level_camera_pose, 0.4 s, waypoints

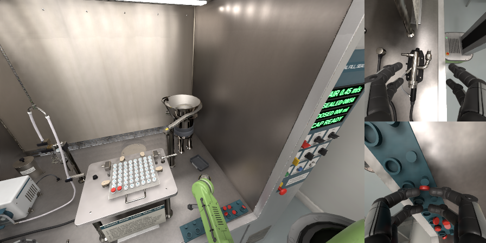R 141 817 382, 21 98 0, 2 0 100, 14, tips 18 -16 131, 18 15 131, -18 12 131, -18 -12 131. L -538 681 166, 47 87 17, 35 0 -94, 94, tips 19 55 146, 18 -55 147, -18 -55 146, -18 55 146. Base. Head -21 31. Camera 837, 0 52 86, 100 0 0
R535704345521598500502500600014t500500500i500500500m500500500r500500500 L365670291547587517535500406094t500500500i500500500m500500500r500500500 B500500500 E500500

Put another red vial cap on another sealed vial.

R535703345521598500503500600000t500504497i500495497m500496497r500504497 L365670292547587517535500406094m500499500 E501500
